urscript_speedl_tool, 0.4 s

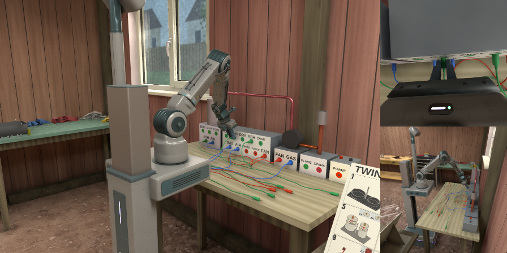R 246 409 1728, 39 87 31, 65 -1 -76, 12. Base. Camera 522, 0 19 98, 100 2 0

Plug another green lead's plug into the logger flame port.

speedl(in_tool([-0.002, 0.000, -0.001, 0.00, 0.00, 0.00]), a=5)
rq_move(192)
set_base([-0.002, 0.000, 0.002])
